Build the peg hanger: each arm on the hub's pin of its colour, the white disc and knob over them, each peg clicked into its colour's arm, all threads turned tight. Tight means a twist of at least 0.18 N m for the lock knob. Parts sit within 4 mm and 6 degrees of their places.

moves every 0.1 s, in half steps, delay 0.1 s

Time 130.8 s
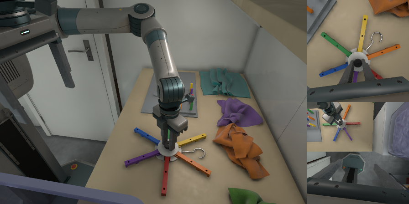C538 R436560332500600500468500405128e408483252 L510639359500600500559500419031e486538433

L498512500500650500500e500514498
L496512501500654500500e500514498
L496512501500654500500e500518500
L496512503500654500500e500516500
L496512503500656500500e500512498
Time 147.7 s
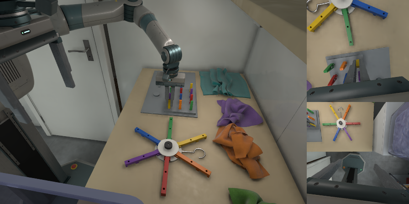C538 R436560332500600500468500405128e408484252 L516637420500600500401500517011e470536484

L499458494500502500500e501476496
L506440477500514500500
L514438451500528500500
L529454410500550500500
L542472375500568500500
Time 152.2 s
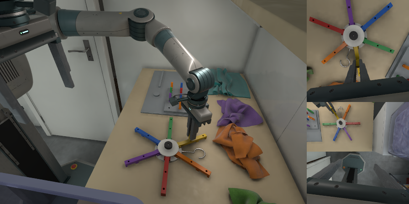C538 R436560332500600500468500405128e408483252 L534637368501600500464500593011e486542432

hold
hold
hold
L498498500
hold
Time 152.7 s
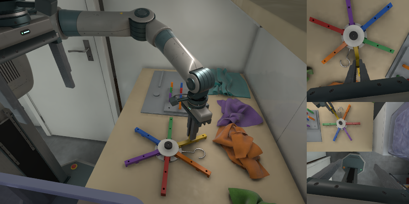C538 R436560332500600500468500405128e408483252 L534637368501600500464500593011e486542433

hold
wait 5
L498498500500500500519
hold
hold
hold
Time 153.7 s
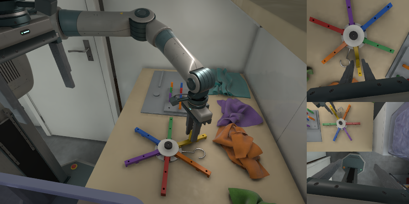C538 R436560332500600500468500405128e408483252 L535637368500600500465500593030e486542433

L496492501
L496476501
L497454505500498500500
L496436513500492500500
L493432532500482500500
L489448567500460500500e493468564
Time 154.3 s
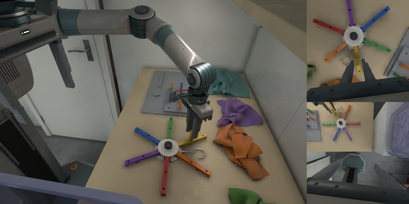C538 R436560332500600500468500405128e408483252 L534632368500600500463500593030e486539435

L486470608500438500500e488474593
L484488643498416502500e478482621
L482496665498404502500e468484635
L481498672498400502500e461486637
L480500666500402502500
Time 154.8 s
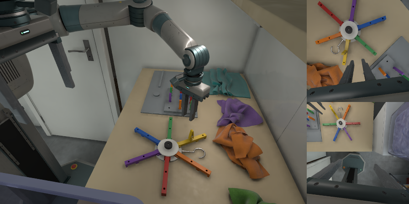C538 R436560332500600500468500405128e408483252 L532626389500600500428501570030e482533455

L480502641500414502500
L483504613500432502500
L488504573500454502500
L493502542502472500500
L495500519
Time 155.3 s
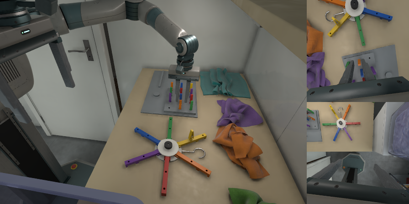C538 R436560332500600500468500405128e408483252 L529626416500600499402500521030e474532476

hold
hold
hold
hold
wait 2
L497498496
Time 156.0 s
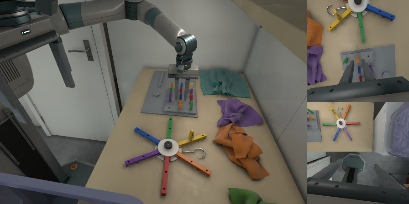C538 R436560332500600500468500405128e408483252 L529627419500600500401500515030e473532478

hold
hold
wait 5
L498512498500504500500
L498526498
L498540498500504502500
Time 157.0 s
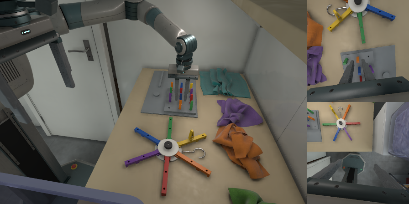C538 R436560332500600500468500405128e408483252 L529627418500600500401500516030e473533478

L498544498
L498540498500502500500e507516485
L498532498e508514486
L498518498
L498510498
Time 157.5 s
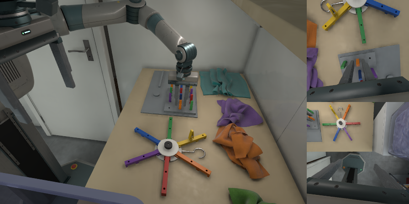C538 R436560332500600500468500405128e408484252 L529636418499600500402499518030e474536476

L496504499
hold
hold
L498498498500500500470
hold
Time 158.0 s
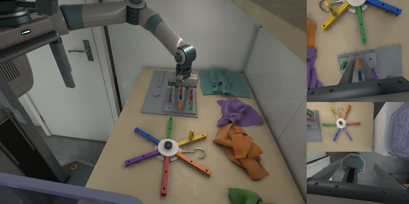C538 R436560332500600500468500405128e408483252 L529637418499600500402500518030e475537476

hold
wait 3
L498474498
L499448494500498500500
L502412473500490500500
L505390444500480500500e513452467
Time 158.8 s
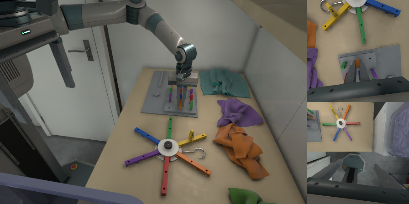C538 R436560332500600500468500405128e408483252 L529634418499600500402499518011e474536476

L511394401500466500500e528452428
L517418365502452500500e540458390
L521450338502442500500e547478360
L525474325500438500500e546492342
L526490319500436498500e540502329
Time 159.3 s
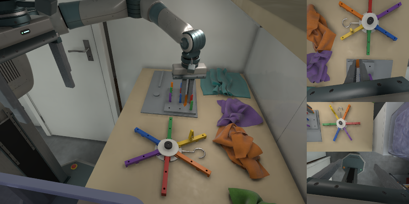C538 R436560332500600500468500405128e408483252 L532617399499600500400499494011e479527462

L524496319500434498500
L523498317500434498500
L524500319500434498500
L524516323500438498500e492544298
L522534334500440498500
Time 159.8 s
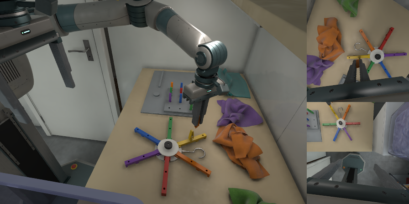C538 R436560332500600500468500405128e408483252 L539616360499600500415499447011e485531420

L520546357499448496500
L514554382499458496500
L509544419499470496500
L504532453500482498500
L501516482500490498500
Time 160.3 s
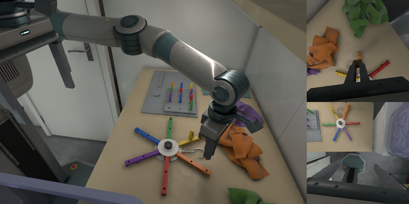C538 R436560331500600500468500405128e409483252 L542625335499600500435500424011e479542391

hold
hold
hold
L494498503
hold
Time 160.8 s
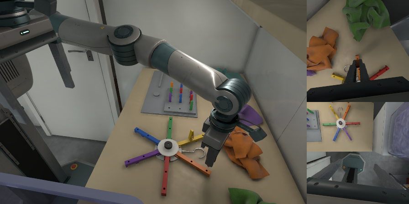C538 R436560332500600500468500405128e409483252 L543627332500600500438500422011e476545384

hold
hold
hold
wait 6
L495512509
L496524511498500498500
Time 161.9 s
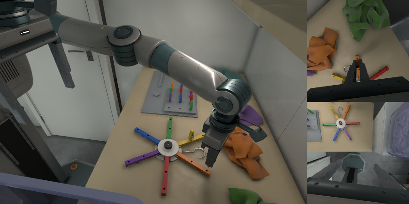C538 R436560331500600500468500405128e409483252 L543627332500600500438500422011e476546384

L494536511
L493536509
L495532507
L495526505
L494524503
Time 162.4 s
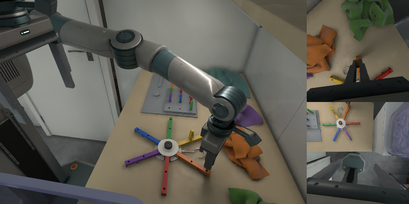C538 R436560332500600500468500405128e409483252 L543634333501600499438500422011e476549386

L494524503
L494526503
L492530503e464544443
L492530503e472538452
L492524503e479528471
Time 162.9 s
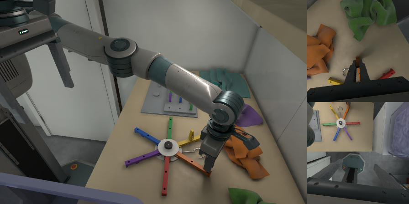C538 R436560332500600500468500405128e409483252 L543637333501600499438500422011e473554380

L494512503e500508498
L494502503500498500500e509496517
hold
hold
hold
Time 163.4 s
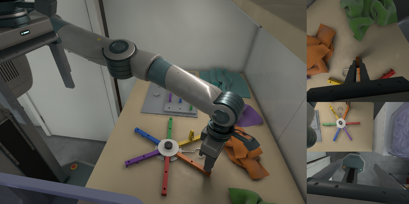C538 R436561332500600500468500405128e409483252 L543637333500600500438500421011e472554378

L492500503
hold
hold
hold
L493496505
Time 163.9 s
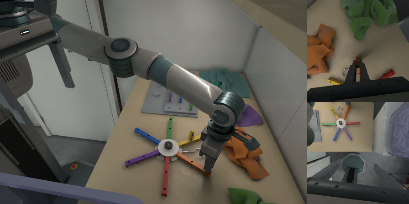C538 R436560332500600500468500405128e409483252 L544637333501600500438500421011e473553380

hold
hold
hold
L493498505500500500519
hold
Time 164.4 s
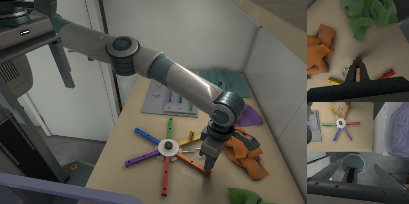C538 R436560331500600500468500405128e408483252 L544637333501600500439500421011e474553381

L492498503
hold
L493494505
L493478505
L491458506500502498500
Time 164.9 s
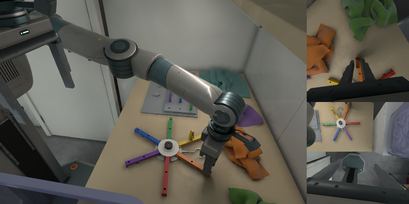C538 R436560331500600500468500405128e408483252 L544637333500600500439500421030e473553379

L491434520500506498500
L490420538498512500500
L493430576498526500500
Re504506499 L493452613498540500500e543446647
L495476649500552500500e539460668
